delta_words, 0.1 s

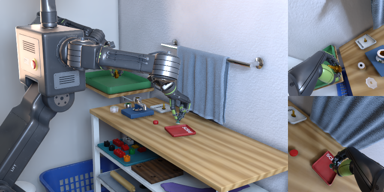R 146 610 1792, -1 100 0, 84 1 54, 0, tips 16 41 124, 23 60 125, 7 49 125, -10 41 61, -21 40 55. L -143 507 2176, 0 100 1, -75 0 -66, 20, tips 15 -29 124, 24 -65 125, 5 -64 126, -10 -43 56, -22 -42 51. Base. Camera 681, 0 28 96, 100 0 0

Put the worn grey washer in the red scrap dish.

R right 1 down 1 away 1t500503499i500498500m500499499r500500500l500500500 L right 0 close 14t501481494i499509497m500510496r500500500l501501500 B500500500
